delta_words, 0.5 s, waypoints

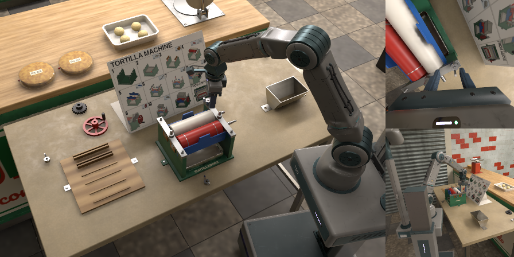R 115 1110 1082, -1 100 0, -9 0 100, 48. Base. Camera 2103, 3 76 65, 100 -4 0

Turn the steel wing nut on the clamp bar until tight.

R left 13 down 14 away 13 tipaway 0 B500500500
